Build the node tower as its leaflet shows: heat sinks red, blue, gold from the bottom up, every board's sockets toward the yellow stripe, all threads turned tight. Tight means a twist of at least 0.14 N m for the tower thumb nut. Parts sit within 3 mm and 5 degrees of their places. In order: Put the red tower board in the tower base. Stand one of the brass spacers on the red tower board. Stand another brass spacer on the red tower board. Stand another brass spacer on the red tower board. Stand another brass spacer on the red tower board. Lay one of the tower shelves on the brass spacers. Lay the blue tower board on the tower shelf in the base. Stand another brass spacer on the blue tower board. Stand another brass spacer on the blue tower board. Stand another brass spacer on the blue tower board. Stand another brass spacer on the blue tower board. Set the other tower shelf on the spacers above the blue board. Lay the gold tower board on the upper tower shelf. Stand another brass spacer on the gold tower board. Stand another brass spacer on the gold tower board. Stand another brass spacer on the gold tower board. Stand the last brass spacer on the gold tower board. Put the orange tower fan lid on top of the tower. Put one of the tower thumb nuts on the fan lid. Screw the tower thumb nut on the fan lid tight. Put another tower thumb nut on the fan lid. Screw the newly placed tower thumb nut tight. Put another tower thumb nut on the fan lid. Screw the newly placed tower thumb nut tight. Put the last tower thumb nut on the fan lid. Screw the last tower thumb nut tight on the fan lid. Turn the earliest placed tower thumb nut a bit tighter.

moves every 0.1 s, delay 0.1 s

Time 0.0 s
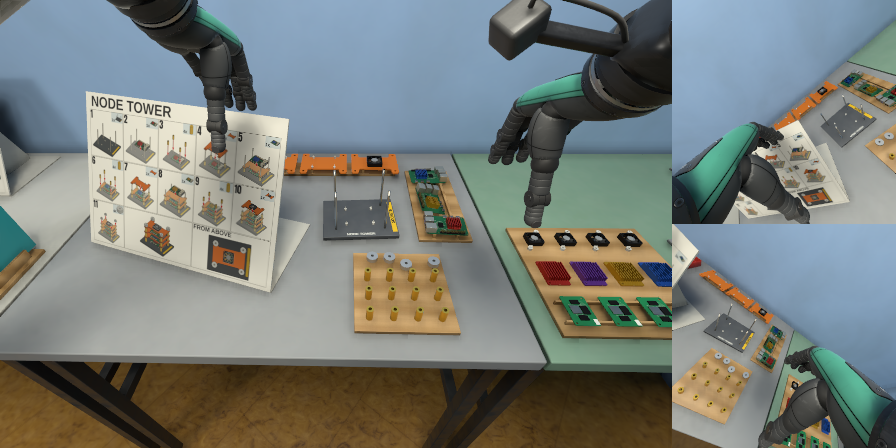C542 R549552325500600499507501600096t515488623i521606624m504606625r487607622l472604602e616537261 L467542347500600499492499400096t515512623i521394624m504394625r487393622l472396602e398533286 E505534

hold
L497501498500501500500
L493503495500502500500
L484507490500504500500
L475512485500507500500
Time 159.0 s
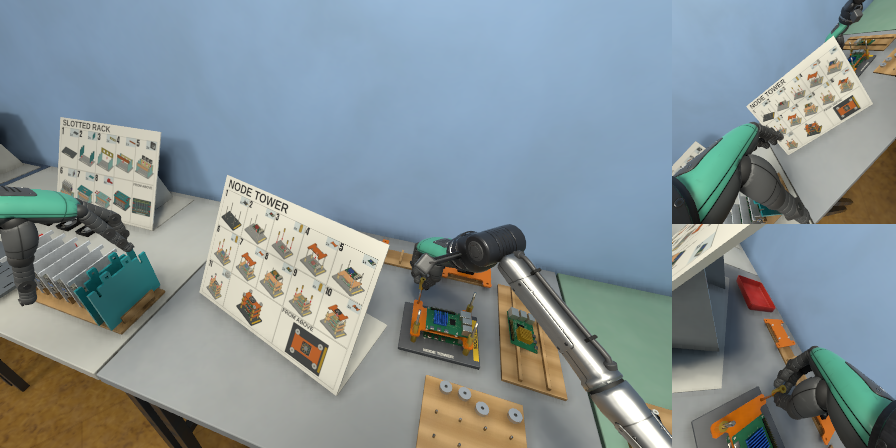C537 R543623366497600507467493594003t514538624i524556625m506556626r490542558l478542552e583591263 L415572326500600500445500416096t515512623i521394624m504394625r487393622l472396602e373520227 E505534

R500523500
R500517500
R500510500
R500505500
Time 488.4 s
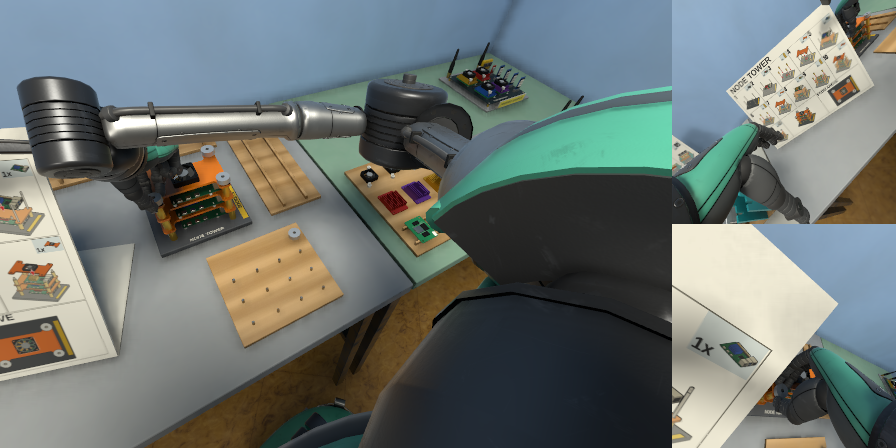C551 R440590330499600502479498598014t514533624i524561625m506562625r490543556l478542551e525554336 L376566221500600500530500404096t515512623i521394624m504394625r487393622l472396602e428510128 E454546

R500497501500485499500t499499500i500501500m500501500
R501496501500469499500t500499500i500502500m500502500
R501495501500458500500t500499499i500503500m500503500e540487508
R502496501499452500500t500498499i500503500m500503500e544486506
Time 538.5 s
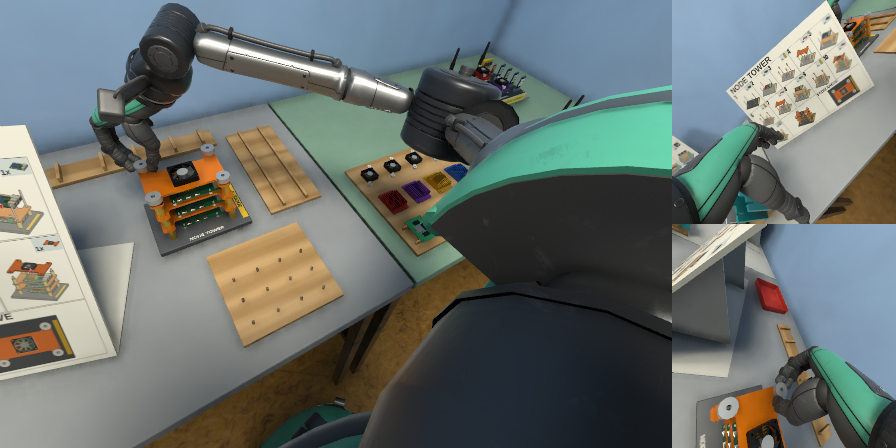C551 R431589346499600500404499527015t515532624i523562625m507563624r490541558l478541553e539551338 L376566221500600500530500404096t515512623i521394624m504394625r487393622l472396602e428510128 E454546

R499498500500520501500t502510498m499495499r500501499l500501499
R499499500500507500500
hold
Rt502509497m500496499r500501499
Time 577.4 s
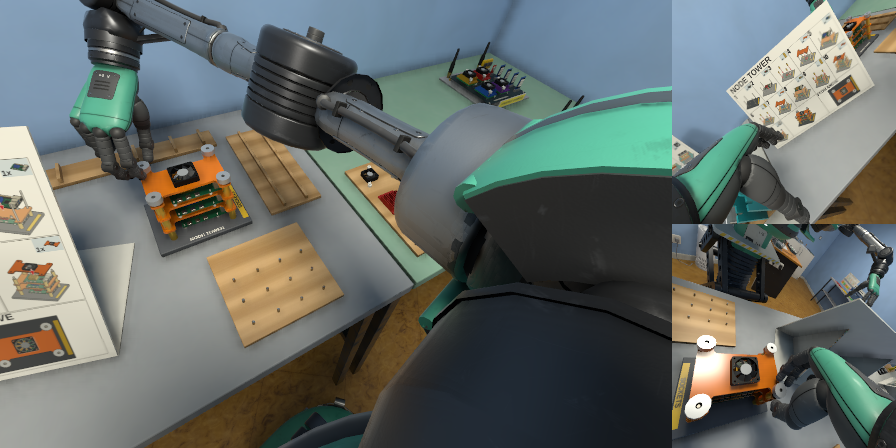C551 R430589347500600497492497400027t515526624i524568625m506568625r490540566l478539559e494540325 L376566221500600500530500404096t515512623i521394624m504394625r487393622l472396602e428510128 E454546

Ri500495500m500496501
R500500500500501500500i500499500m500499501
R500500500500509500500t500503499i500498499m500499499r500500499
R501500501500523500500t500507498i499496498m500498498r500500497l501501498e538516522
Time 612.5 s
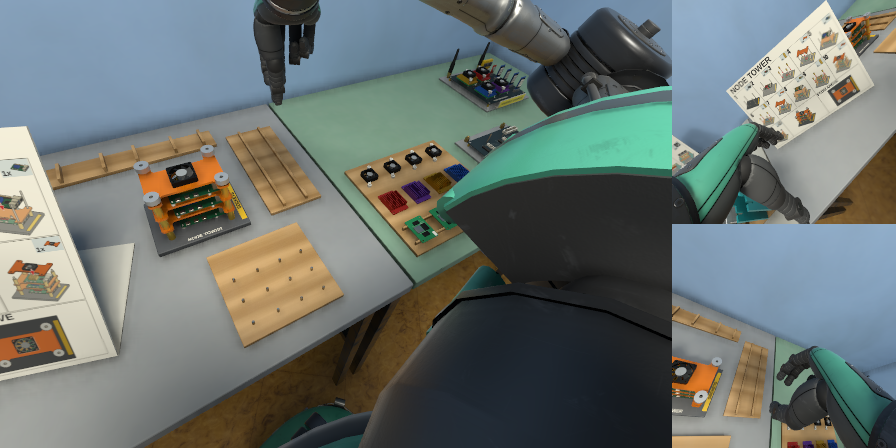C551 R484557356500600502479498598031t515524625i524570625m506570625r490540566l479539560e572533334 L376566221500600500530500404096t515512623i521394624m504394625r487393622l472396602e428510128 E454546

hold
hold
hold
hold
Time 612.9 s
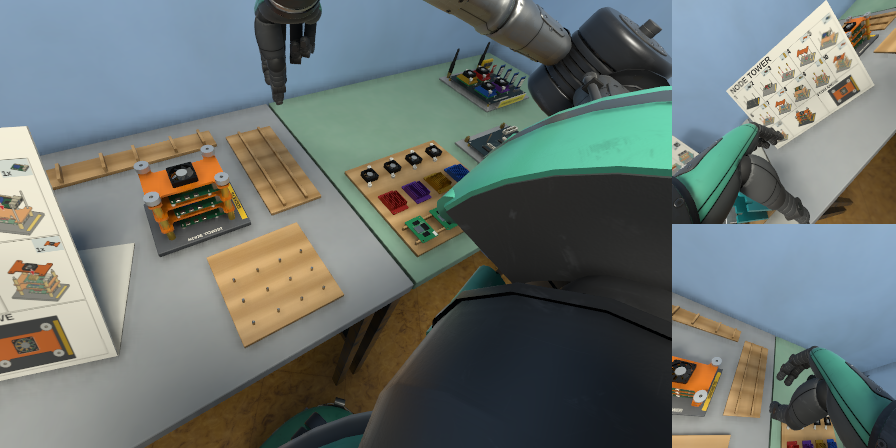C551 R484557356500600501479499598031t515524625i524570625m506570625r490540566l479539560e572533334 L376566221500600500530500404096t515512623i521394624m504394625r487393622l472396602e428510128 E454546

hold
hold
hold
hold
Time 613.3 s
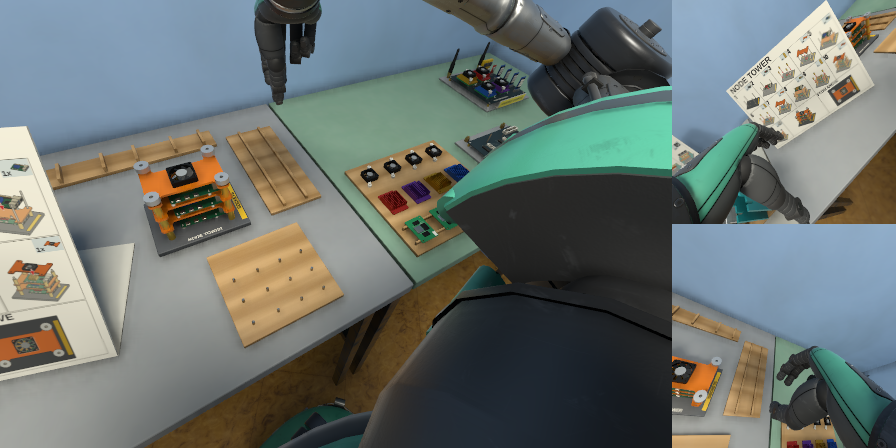C551 R484557356500600501479499598031t515524625i524570625m506570625r490540566l479539560e572533334 L376566221500600500530500404096t515512623i521394624m504394625r487393622l472396602e428510128 E454546

hold
hold
hold
hold
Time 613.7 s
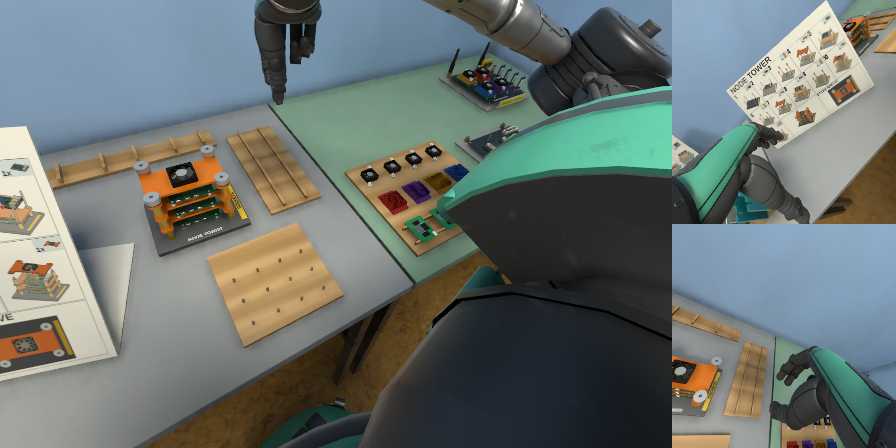C551 R484557356500600501479499598031t515524625i524570625m506570625r490540566l479539560e572533334 L376566221500600500530500404096t515512623i521394624m504394625r487393622l472396602e428510128 E454546

done
